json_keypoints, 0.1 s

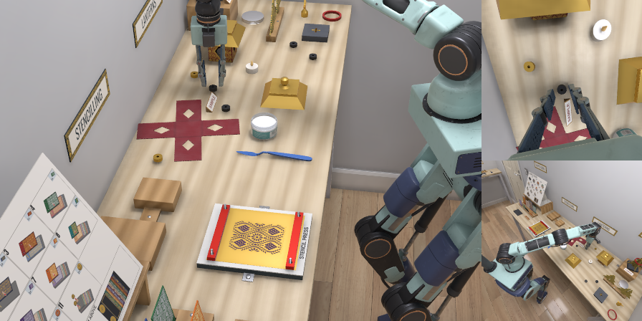R 551 -432 43, 0 0 -100, -98 18 0, 36. Base. Camera 739 1319 1157, -11 -77 -63, -99 17 -3
{"arm": {"points": [551.8, -431.8, 162.6, 578.8, -436.5, 42.5, 524.1, -426.7, 42.7]}, "base": [0.0, 0.0, 0.000]}

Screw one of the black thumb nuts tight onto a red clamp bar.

{"arm": {"points": [550.8, -431.0, 146.5, 578.0, -436.1, 26.5, 523.4, -426.2, 26.5]}, "base": [0.0, -0.2, 0.000]}
